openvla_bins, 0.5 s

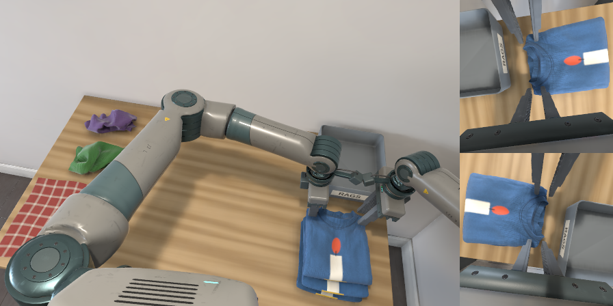R 380 180 977, -15 56 82, 18 -80 58, 26. L 240 157 989, 10 60 80, -18 80 -57, 24. Base. Camera 961, 2 -58 -81

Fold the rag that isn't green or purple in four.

129 103 90 128 128 128 65 129 102 91 128 128 128 56 128 128 128
